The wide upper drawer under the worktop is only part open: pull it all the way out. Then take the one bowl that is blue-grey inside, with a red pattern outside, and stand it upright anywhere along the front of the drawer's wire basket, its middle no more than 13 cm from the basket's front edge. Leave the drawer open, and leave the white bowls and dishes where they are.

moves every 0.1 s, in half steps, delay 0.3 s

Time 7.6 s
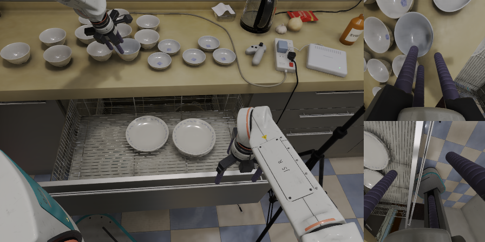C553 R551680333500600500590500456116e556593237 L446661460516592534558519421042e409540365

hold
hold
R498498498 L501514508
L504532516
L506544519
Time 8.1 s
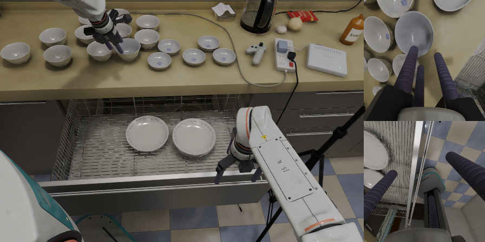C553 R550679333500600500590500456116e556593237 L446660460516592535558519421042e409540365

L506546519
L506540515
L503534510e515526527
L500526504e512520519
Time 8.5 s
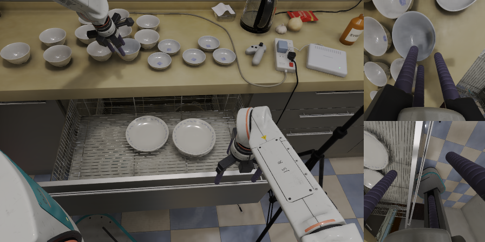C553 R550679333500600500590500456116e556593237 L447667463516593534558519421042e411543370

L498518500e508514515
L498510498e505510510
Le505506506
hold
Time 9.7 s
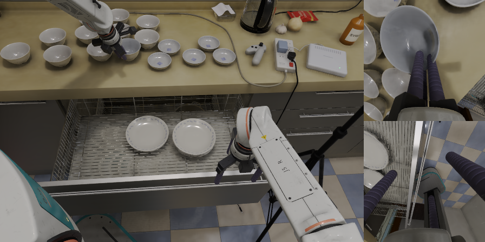C553 R550679333500600500590500456116e556593237 L448676465517592534558519421012e413549377

L497478494
L499458488
L501446468
L501446448
L500454446
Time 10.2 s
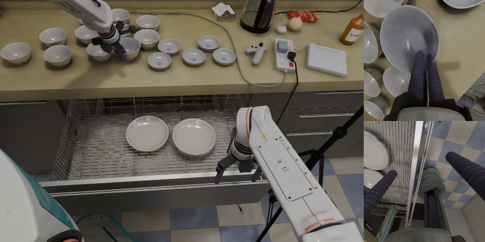C553 R550680333500600500590500456116e556593237 L448673465517592534558519421011e413548375

L501468456
L501486476
L499496492
hold
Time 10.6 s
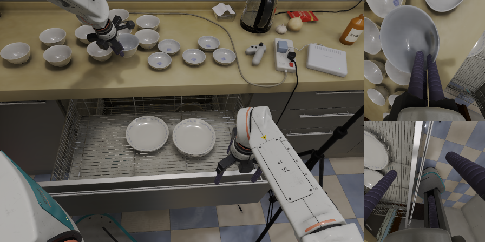C553 R550679332500600500590500456116e556593237 L449663455517592535558519421011e411540364

hold
L505498471502508498500
L514500442502516498500
L520500418502522500500
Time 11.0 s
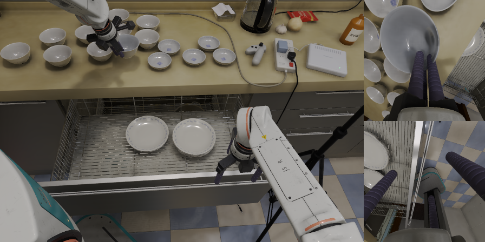C553 R551680333500600500590500456116e556593237 L449663453516593534558519421011e412539361

L522502403500526500500
L525506395500528500500e483482468
L527510395500528500500e483486472
L527518395500530500500e480490484
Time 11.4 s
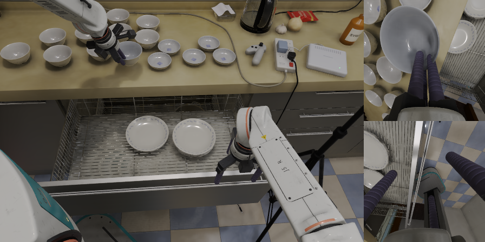C553 R550679333500600500590500456116e556593237 L453663439521592533547520414011e408535357

L527524397500532498500e482494498
L526534401498532498500e490500515
L524546405498530500500e499508530
L523558411500530500500e511518543
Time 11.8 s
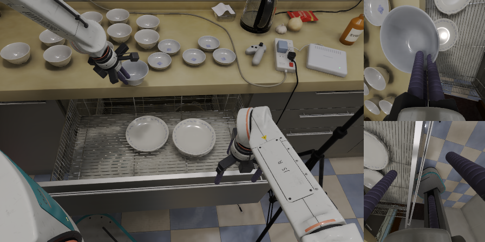C553 R551680333500600500590500456116e556593237 L459667416527592528527521406011e403531350

L521564417500530498500e522528554
L520572423498530498500e533538565
L519580430500530498500e544550570
L517584434500528498500e551560569
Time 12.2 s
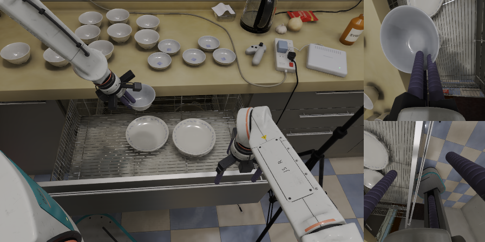C553 R551680333500600500590500456116e556593237 L465678395533592521504520402011e403532354

L517584436500528500500e557568564
L518584438500528500500e562574558
L516586440500528498500e567580547
L512590446500526498500e567588543
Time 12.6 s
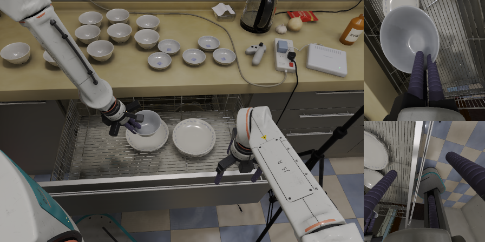C553 R551680333500600500590500456116e556593237 L469696380537592512482520404011e413542367

L510596457500522498500
L505602473500512500500
L503602486
L499594494
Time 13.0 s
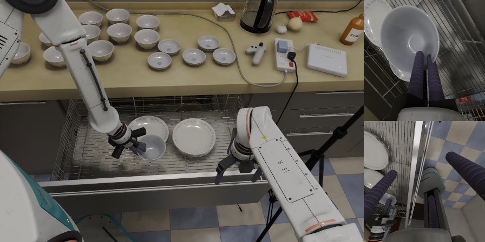C553 R551679332500600500590500456116e556593237 L473716367538592505463520409011e428559377

L496584500
L496564502e512572523
L496542500e504550518
L496528500e503534510
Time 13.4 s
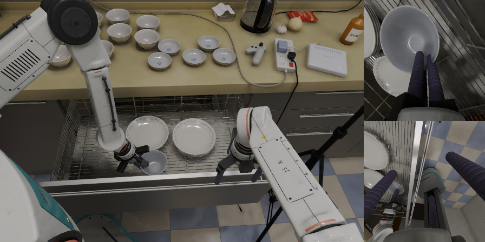C553 R551680333500600500590500456116e556593237 L474740365538592503460520411011e441586383

L498520500e505526506
L498510500e502516504
Le500506502
L498502502500500500500
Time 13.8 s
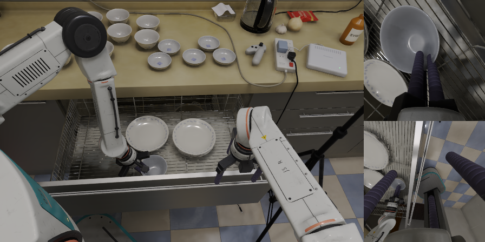C553 R550680333500600500590500456116e556593237 L474748365538592503460520410011e442593386

hold
L498502500500500500521
hold
L498502500
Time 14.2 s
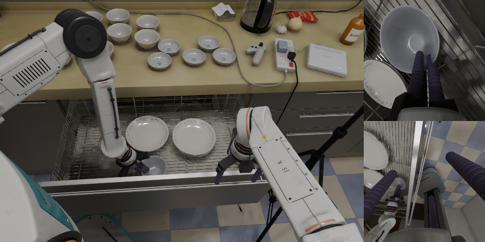C553 R551679333500600500590500456116e556593237 L474748365539592503460520411011e442595387

hold
L496494500
L492478501
L488456499
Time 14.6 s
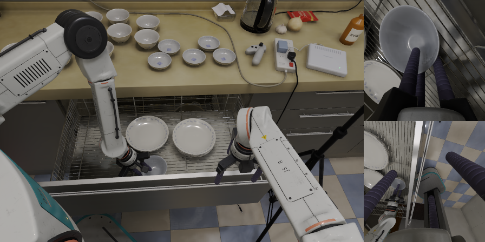C553 R551680333500600500590500456116e556593237 L474749365539592503460519411032e442595387

L482432498
L477414496500500500505
L484400498
L492394499500500500537
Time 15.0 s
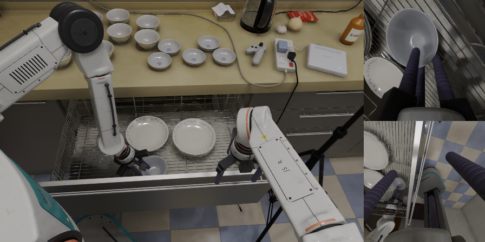C553 R551680333500600500590500456116e556593237 L472742365539592503460520411032e441590386

L498392500
L500394500500500500540
L500396498500500500540
L498400498500500500540
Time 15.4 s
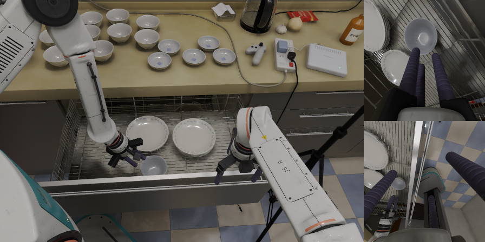C553 R551679333500600500590500456116e556593237 L470720364539592503460520410033e433569381

L498418498498500500537
L500440498
L500468502
hold
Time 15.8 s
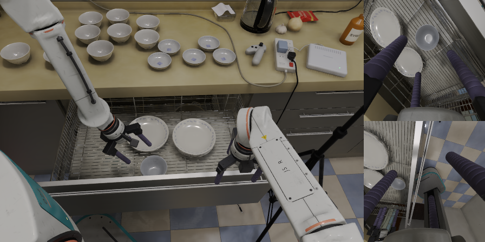C553 R551679333500600500590500456116e556593237 L470698364539592504460521411110e419547369

L498498500
hold
hold
hold
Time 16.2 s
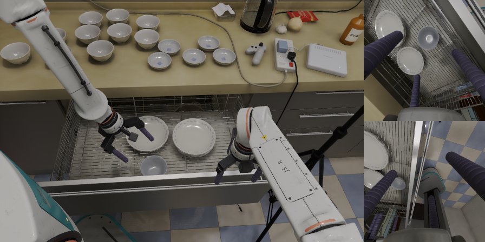C553 R551680333500600500590500456116e556593237 L470693364539592503460520410116e413541365

hold
hold
hold
hold
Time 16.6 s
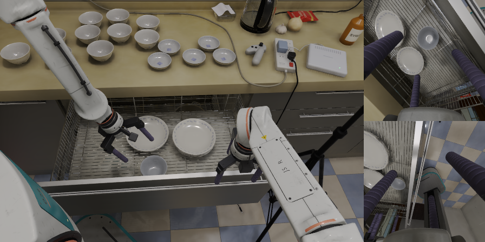C553 R551679333500600500590500456116e556593237 L470692364539592503460520410116e412541365

L498498500
hold
hold
